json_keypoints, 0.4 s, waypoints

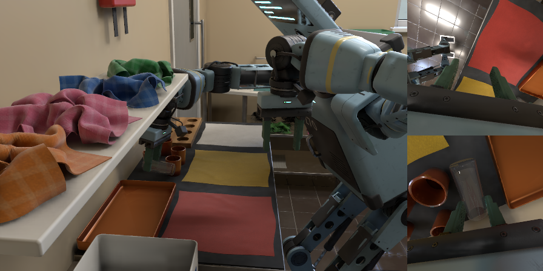R 638 36 49, 19 -1 -98, 49 87 9, 37. L 345 292 188, 0 1 -100, 100 -9 0, 59. Base. Camera 645 1041 498, -15 -93 -34, -99 16 -1
{"right": {"points": [615.0, 37.3, 166.5, 624.4, 11.4, 46.2, 652.3, 61.2, 51.3]}, "left": {"points": [344.3, 291.1, 307.5, 384.1, 288.4, 187.7, 305.4, 295.4, 187.4]}, "base": [0.0, 0.0, 0.000]}

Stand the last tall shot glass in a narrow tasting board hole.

{"right": {"points": [576.2, 39.6, 202.8, 593.0, 28.3, 84.1, 604.5, 44.8, 85.8]}, "left": {"points": [344.2, 291.1, 307.5, 384.0, 288.4, 187.7, 305.3, 295.4, 187.4]}, "base": [0.0, 0.1, 0.000]}
